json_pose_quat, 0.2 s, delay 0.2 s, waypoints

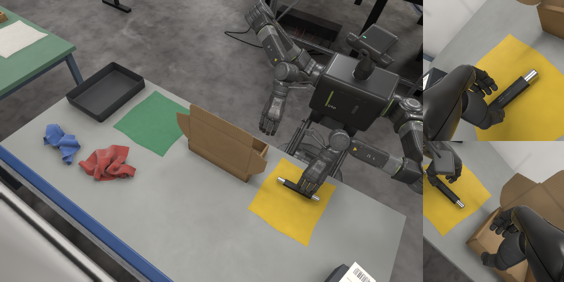R 419 -202 1008, 0 -1 -100, 97 22 -1, 45, tips 15 17 124, 21 77 126, 4 77 125, -12 77 122, -27 82 109. L 512 6 900, 0 1 -100, -99 14 0, 38, tips 15 -21 124, 21 -74 125, 4 -73 125, -13 -74 121, -27 -76 109. Base. Camera 1171 -32 1883, -51 -31 -80, -55 83 3
{"right": {"position": [0.419, -0.202, 1.008], "rotation": [0.000, 0.624, 0.782, -0.004], "gripper": 0.045, "thumb": [0.015, 0.017, 0.124], "index": [0.021, 0.077, 0.126], "middle": [0.004, 0.077, 0.125], "ring": [-0.012, 0.077, 0.122], "little": [-0.027, 0.082, 0.109]}, "left": {"position": [0.512, 0.006, 0.900], "rotation": [0.001, -0.656, 0.755, 0.002], "gripper": 0.038, "thumb": [0.015, -0.021, 0.124], "index": [0.021, -0.074, 0.125], "middle": [0.004, -0.073, 0.125], "ring": [-0.013, -0.074, 0.121], "little": [-0.027, -0.076, 0.109]}, "base": [0.000, 0.000, 0.000]}

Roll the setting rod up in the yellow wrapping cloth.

{"right": {"position": [0.429, -0.124, 0.969], "rotation": [-0.001, 0.549, 0.836, -0.001], "gripper": 0.031, "thumb": [0.016, 0.031, 0.122], "index": [0.021, 0.068, 0.124], "middle": [0.004, 0.072, 0.124], "ring": [-0.012, 0.074, 0.122], "little": [-0.027, 0.077, 0.109]}, "left": {"position": [0.481, 0.045, 0.906], "rotation": [-0.001, -0.572, 0.821, 0.000], "gripper": 0.039, "ring": [-0.013, -0.074, 0.122], "little": [-0.028, -0.076, 0.109]}}
